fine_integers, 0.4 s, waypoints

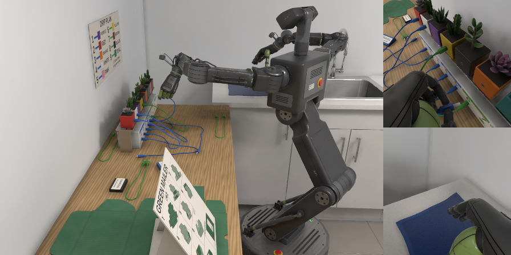R 430 -299 198, 11 41 -91, 96 -27 0, 96, tips 15 -12 123, 21 106 124, 4 106 125, -13 107 122, -28 104 102. L 565 399 130, 46 2 -89, 43 -88 20, 1, tips 18 -34 106, 19 -57 108, 7 -45 63, -10 -43 56, -22 -41 51. Base. Camera -769 1580 764, 63 -66 -41, -73 -69 -1
43025,-29910,19845,-22574,-17131,-5032,9600,1495,-1208,12305,2111,10568,12423,396,10634,12532,-1254,10671,12162,-2814,10437,10222,56483,39854,12974,28699,7299,7148,147,1845,-3444,10615,1904,-5693,10811,672,-4490,6253,-1046,-4278,5591,-2180,-4146,5113,0,0,0

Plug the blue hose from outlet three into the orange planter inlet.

42977,-29838,19871,-22557,-17211,-5016,9600,1492,-1200,12307,2113,10562,12425,393,10631,12533,-1256,10666,12164,-2815,10434,10224,57938,41226,12774,28599,8209,7205,0,1952,-4251,10204,1983,-4871,10376,674,-4464,6316,-1070,-4313,5565,-2134,-4143,5113,-1,18,1
